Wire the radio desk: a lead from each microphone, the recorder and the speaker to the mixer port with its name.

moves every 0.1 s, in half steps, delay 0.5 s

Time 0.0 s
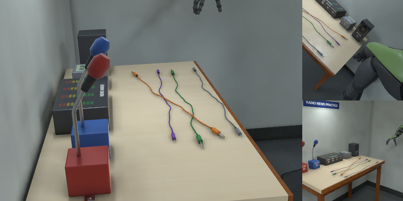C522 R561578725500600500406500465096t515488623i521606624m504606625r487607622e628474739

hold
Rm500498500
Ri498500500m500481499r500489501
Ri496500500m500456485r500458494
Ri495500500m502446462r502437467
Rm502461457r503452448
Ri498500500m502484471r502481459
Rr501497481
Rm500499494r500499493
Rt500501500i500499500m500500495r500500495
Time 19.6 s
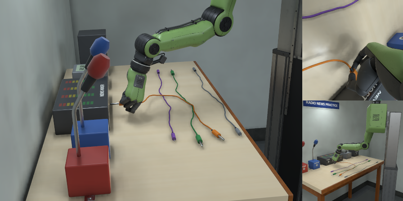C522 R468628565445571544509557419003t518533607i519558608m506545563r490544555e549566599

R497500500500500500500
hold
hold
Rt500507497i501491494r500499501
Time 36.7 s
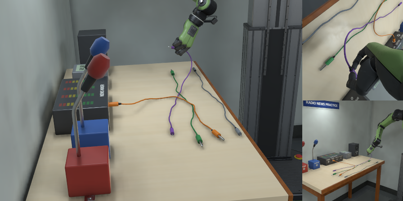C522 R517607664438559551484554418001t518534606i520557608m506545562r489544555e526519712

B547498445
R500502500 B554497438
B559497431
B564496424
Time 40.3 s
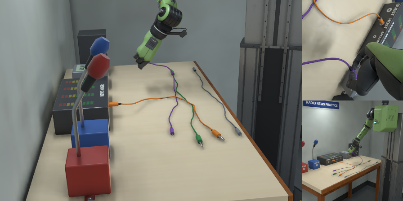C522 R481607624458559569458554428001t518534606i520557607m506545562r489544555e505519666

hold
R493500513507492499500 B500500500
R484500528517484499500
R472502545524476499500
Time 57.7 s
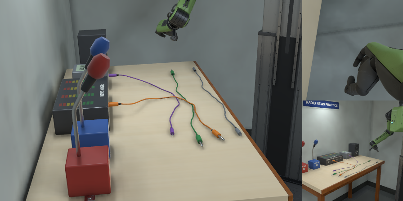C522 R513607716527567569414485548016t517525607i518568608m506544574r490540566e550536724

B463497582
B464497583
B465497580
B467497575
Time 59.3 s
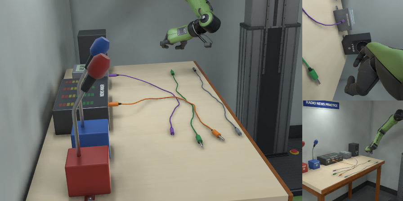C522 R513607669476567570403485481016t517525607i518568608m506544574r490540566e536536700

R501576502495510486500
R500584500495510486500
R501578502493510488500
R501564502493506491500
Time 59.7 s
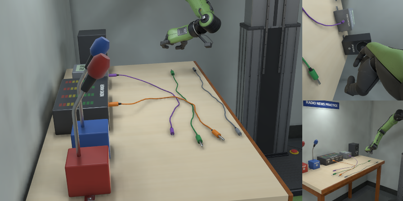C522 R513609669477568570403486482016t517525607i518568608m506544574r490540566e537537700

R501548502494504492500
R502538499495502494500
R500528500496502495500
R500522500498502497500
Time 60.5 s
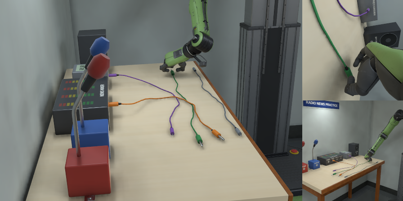C522 R514635669495575566400499493016t517525607i518568608m506544574r490540566e548549695

R500500500500500500500
hold
R500500500t500505500i500496500
Ri500495500
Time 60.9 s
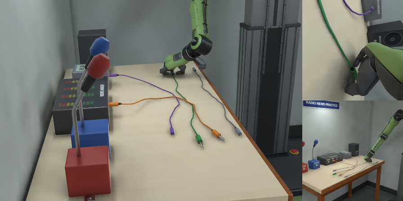C522 R514637669495575565400500493016t517525607i518568608m506544574r490540566e549550694

Ri500495500
Rt501502500i501495500
Ri501495500
Rt500502500i500495500
Rt500503500i500495500
Rt500504500i500495500
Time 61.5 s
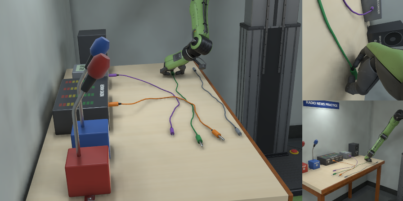C522 R514637669495575565400500493009t517529607i518564608m506544574r490540566e549550694

Rt501502498i501497498r500500499
Rt501507495i502492495m500500497r500500497
Rt502513493i503488492
Rt501509496i502491495m500500497r500500497
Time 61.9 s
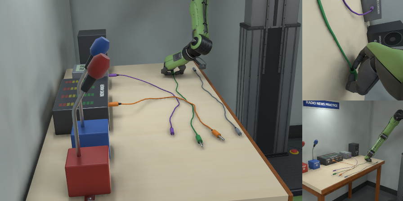C522 R514637669495575565400500493005t517531607i518559608m506544574r490540566e549550694

Rt501510495i500490494m500500497r500500497
R500500497t501511495i498489494m500500497r500500497
R500490500503498500500t501512493i500487492m500500497r500500497
R500474500505498504500t501511494i501488493m500500497r500501497
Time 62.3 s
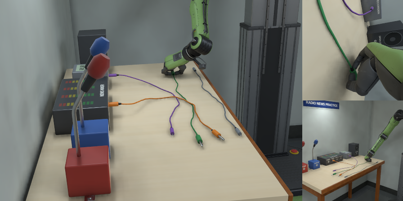C522 R514637669495575566400500493003t518533606i519558608m506544573r490541564e549549694

R500460500506496505500t501506496i501492495m500500497
R498444494512490503500t501504497i501494496m500500497r500501497
R496430485520480500500t500504497m500500497
R492428476529472492500i501494497m500501498r500501498
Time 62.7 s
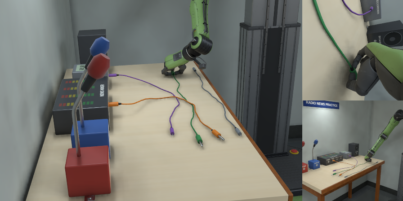C522 R514636669495575566400500493003t518533607i519558608m506544569r490541561e548549695

R488434469536466487500t500505497i501492496m500501498r500501499
R487440467538464483500t500507496i501491495
R487444467538464483500t500508495i501490494
R490456475530472487500t500507496i502491495
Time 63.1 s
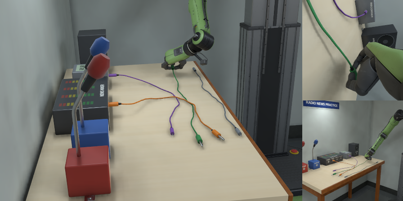C522 R513624668488569571401498484003t519533606i519559607m506544564r490542557e544545696

R494472482521480491500t499504498i501494497
R495486491511490494500
hold
R500498500
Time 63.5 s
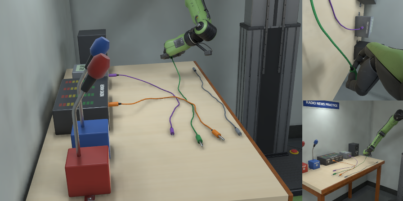C522 R511612663476553581408513464003t519533606i518559607m506545563r490543556e539540693

R500498500500500500500
hold
R500500500 B505500495
B514500485
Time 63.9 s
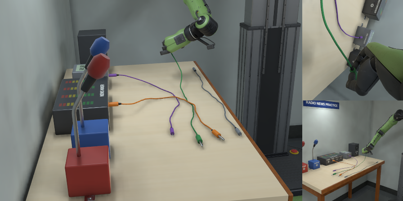C522 R509606659468543584414524455003t518533606i518559608m506545562r490543556e537539692

B526499473
R502502496 B536499463
B545498454
R500500497 B552498446
B558497438
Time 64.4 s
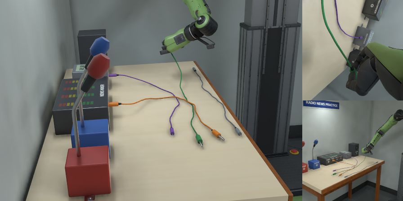C522 R508606660470544585413524457003t518533606i518559608m506545562r490543556e537539691

R498500501 B564496433
B567496429
B569495428
B569495427
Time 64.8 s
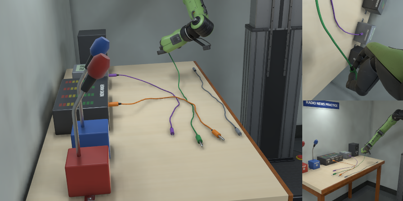C522 R506606659481543588408524469003t518533606i518559608m506545562r490543556e538539687

B569495429
B565496433
B560496438
B554497444
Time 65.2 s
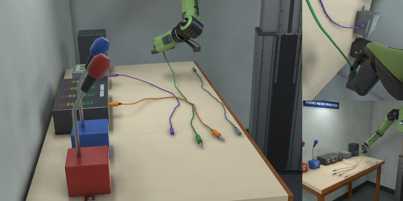C522 R502606660497543590404524485003t518533606i518559608m506545562r490543556e539539680

B546497453
R501500502 B537498461
B527499472
R501498502 B517499484
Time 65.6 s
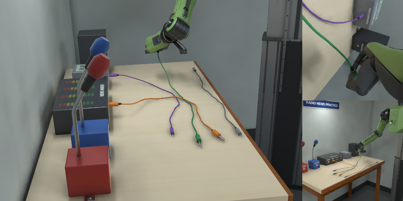C522 R498606661516543589403524506003t518533606i518559608m506545562r490543556e538539674

R500498500 B507499492
hold
hold
B500500500
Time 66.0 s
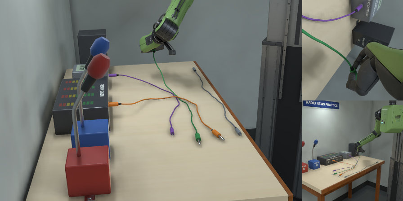C522 R495606662529543585405524520003t518533606i518559608m506545562r490543556e537539669

hold
hold
hold
hold
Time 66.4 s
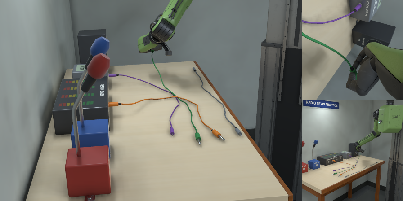C522 R494606662530543585405524521003t518533606i518559608m506545562r490543556e536539669

R499500476497494492500
R497502447492486483500
R493500419490476475500
R492500402487468470500
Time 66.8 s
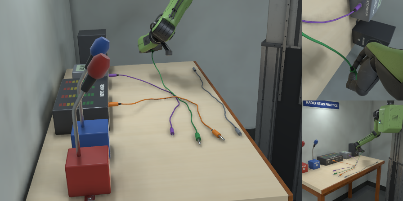C522 R494606661529543585405524521003t518533606i518559608m506545562r490543556e536539668

R491500393485464468500
R492500392484460469500
R491500393484458472500
R491502393485458474500
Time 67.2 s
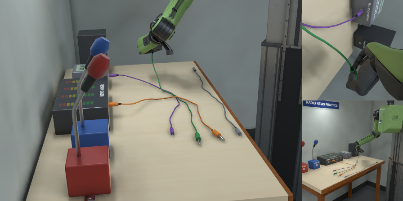C522 R493607655527544586406532513003t518533606i518559608m506545562r490543556e536542665

R492500395486456478500
R492500395485454481500t499504497i502492496
R493500396487452483500t499506496i502491495
R495500395488452484500t499504497i501492496
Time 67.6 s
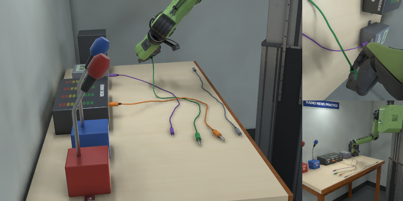C522 R490607630511550586418554480003t518533606i518559608m506545562r490543556e537549656

R495500395487452487500t499506497i501491495
R492500395488452491500t500507496i502490494
R493500396489450493500t500509495i502488493
R493500396491450495500t501510494i503487492
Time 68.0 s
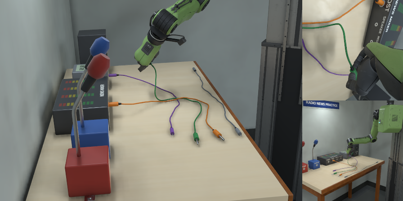C522 R488607607491558581439561450003t518533606i519559608m506545562r490543556e538555645

R494500398492450499500t501512493i503486491
R494500401491452502500
R496500410492456503500
R497500421495462504500
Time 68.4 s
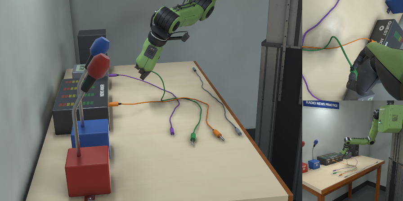C522 R485607588472565571462561430003t517533606i518559608m506545562r490543556e541560632

R497500441497472502500
R498500456497480502500
R499502466497484502500t500507496i501489494
R500500467498484504500t499503498i500493496
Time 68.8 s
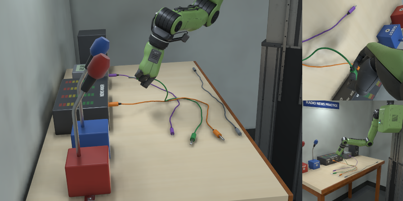C522 R483607566450569553490556418003t518534606i519559608m506545562r490543556e543562620

R500500474500488503500t500503498
R500500480498492501500
R500500490
R500498497500498500500
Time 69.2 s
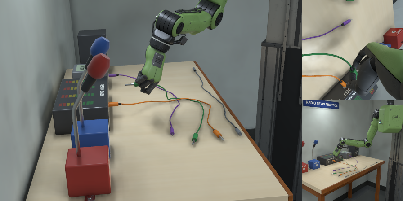C522 R482607553440569541505554416003t517534606i519559608m506545562r490543556e545563614

hold
hold
hold
hold
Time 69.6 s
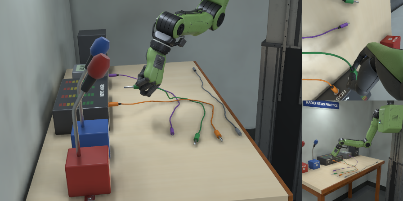C522 R481607548435568535511554416003t517533606i518559608m506545562r490543556e545563611

R492522499
R483544498500502497500
R478562497
R475570497499502498500t500505497i502491495
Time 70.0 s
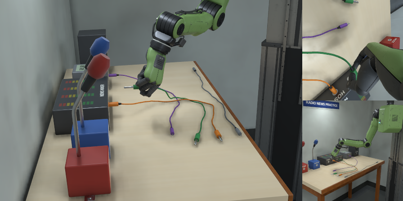C522 R481607548435568535512554417003t518533606i518559608m506545562r490543556e545563611

R478564497t500506496i502490494
R483548498t500508496i502489493
R489530496497500500500t500509495i502488492
R493520498t500508496i502488493
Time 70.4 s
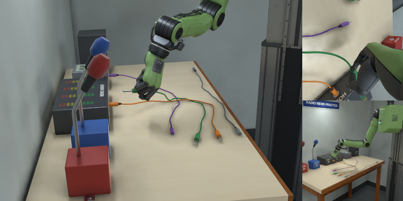C522 R478615548436568536511554417003t518533606i518559608m506545562r490543556e544562609

Rt500504498i502492496
R500502500t500503498i502493496
hold
R501500502500500500500i501493496
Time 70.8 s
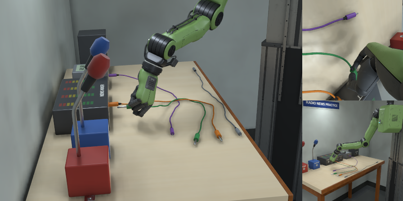C522 R474625548437569536511554416003t517533606i518559608m506545562r490543556e542561605

hold
R496500498497502502500
R490500497492504503500
R486500498492504503500
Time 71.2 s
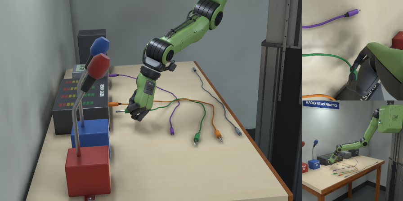C522 R474627547437569536511553416003t517533606i519559608m506545562r490543556e542560604

R482500499495504504500
R482500499
R486500498
R489500499
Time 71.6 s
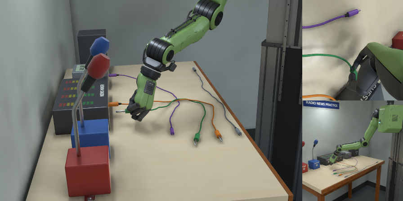C522 R473627547436569535509551415003t517533606i518559608m506545562r490543556e542560605

R489498499501500502500
R489498499
R492500499503500500500
R492500499t499505497i501492495
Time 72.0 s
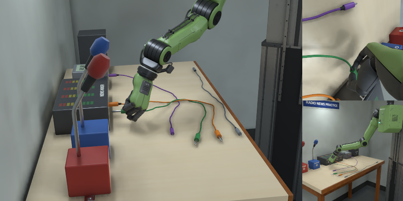C522 R470627547436569534506549413003t517533606i518559608m506545562r490543556e540559604

R492498499t499507497i502490495
Rt499508496i502489494
R494498499t499510495i502488493
Rt500512494i503486492
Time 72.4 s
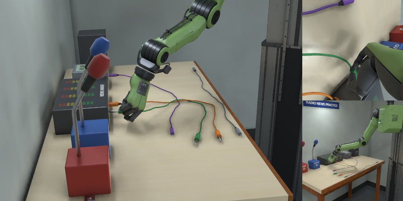C522 R468627547436568535506550414004t518533606i518558608m506545562r490543556e539558602

R502500499498500501500
R513500500496500501500
R522500503i503486491
R528500504496500498500t499507496i502490494
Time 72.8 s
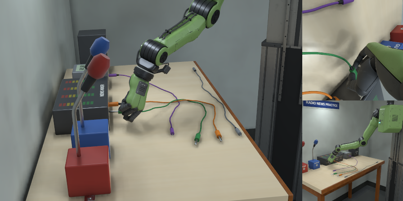C522 R467627547436568535507551414003t518533606i518558607m506545562r490543556e539558602

R522498503t499503498i502493496
Ri501493496
hold
hold
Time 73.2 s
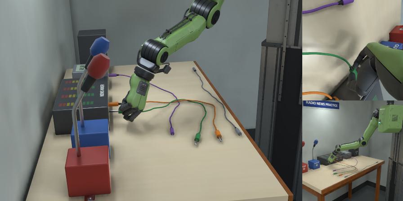C522 R470627547436569534507549413003t518533606i518558608m506545562r490543556e541560604

hold
R502500499
hold
hold
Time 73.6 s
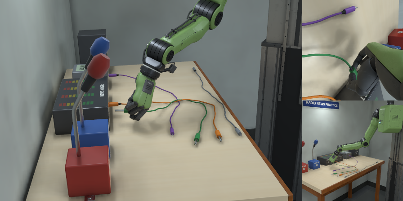C522 R472627547436569533507548413004t518533606i518558608m506545562r490543556e542561606

hold
hold
R497500500505502496500
R494500499511502494500
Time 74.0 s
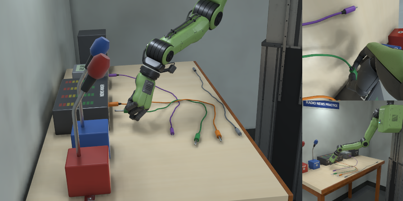C522 R472627547436569533507548413004t518533607i518558608m506545562r490543556e542561606

R486498495512502493500
R484500495512500493500
R485500497509500495500
R489500499
R490498500
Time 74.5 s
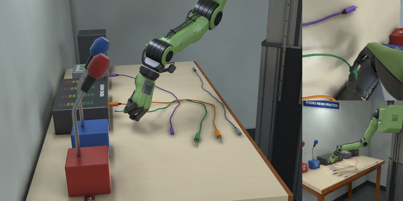C522 R472627547438569536507551414004t518533607i518558608m506545562r490543556e541560604

R490498500
R489500499501500502500
R490500500
R494498499
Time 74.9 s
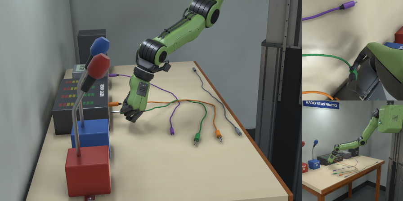C522 R469627547440569541509556418004t518533607i518558608m506545562r490543556e538557598

Rt500504497
R500498500t500503498
hold
hold
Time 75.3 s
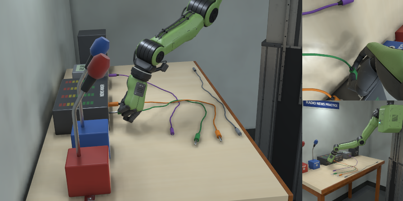C522 R467627547440569541509557418004t517533606i518558608m506545562r490543556e536556597

R500500500
R500502500491504505500t500507496i502490494m500500501
R500502500482506509500t501510495i503487492
R501502502486504508500
R498500501t501512494i503485491
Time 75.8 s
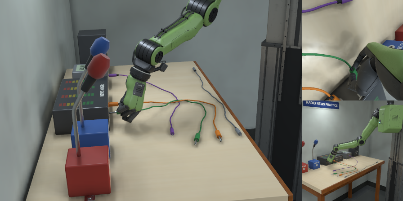C522 R466627547440568541508557418004t517533606i518558608m506545562r490543556e536556597

R492500499m500500499
R486500498503500500500
R484500499506498498500
R483498498509496498500i502486491
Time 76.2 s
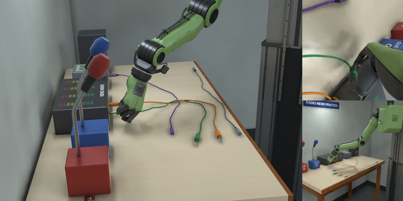C522 R466628546438569537504550413003t517533606i518558608m506545563r490543556e538557600

R480498498509494498500t502515492i503483489
R480498498509494498500t502518490i503481487
R480496498t503521488i505479485
R476496498503500500500t502523486i505477483
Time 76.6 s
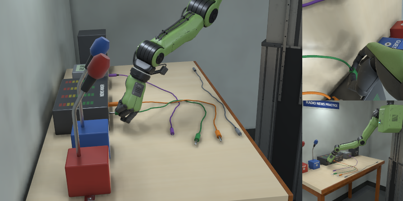C522 R465628546438569538504551414003t517533606i519558608m506545562r490543556e536556598

R473498498t503526483i506475480
R475498497t503527482i506474479
R482498499
hold
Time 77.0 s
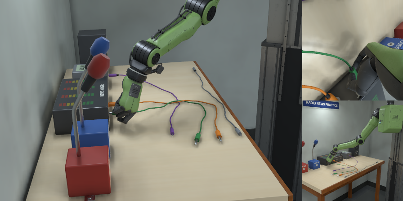C522 R462627546437567540508556418003t518533607i519558608m506545562r490543556e534553594

hold
R496498501492504503500
R506498501486508505500
R508498501490506503500
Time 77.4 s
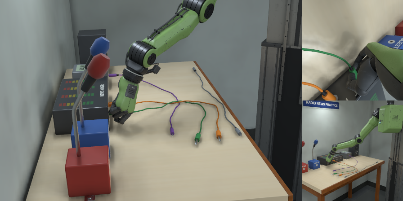C522 R460628546438567541508557418003t518533607i519558608m506545562r490543556e532551592

hold
hold
R503498500
hold
